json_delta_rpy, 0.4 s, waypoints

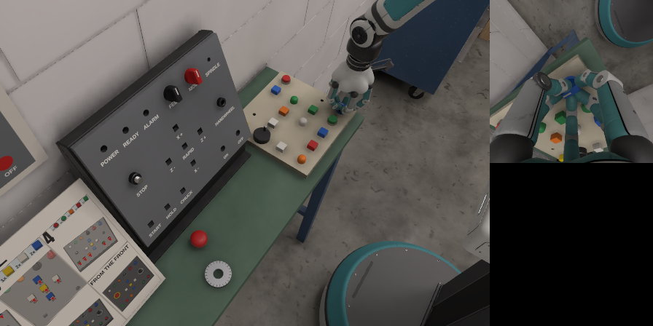R 525 -118 24, 0 0 -100, 1 100 0, 10, tips 0 -13 143, 20 -6 147, 7 11 143, -7 11 143, -20 -6 147. Base. Camera 341 665 831, 30 -47 -83, -82 -58 4

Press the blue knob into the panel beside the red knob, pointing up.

{"arm": {"position": {"x": -0.4, "y": 1.4, "z": 11.0}, "grip": 0.00, "thumb": {"thumb_x": 0.0, "thumb_y": 8.3, "thumb_z": -5.1}, "index": {"index_x": -21.3, "index_y": 6.5, "index_z": -12.6}, "middle": {"middle_x": -8.6, "middle_y": -12.2, "middle_z": -9.1}, "ring": {"ring_x": 6.7, "ring_y": -11.7, "ring_z": -7.8}, "little": {"little_x": 22.8, "little_y": 6.4, "little_z": -13.4}}, "base": {"forward": 0.0, "left": 0.2, "turn_left": 0.0}}
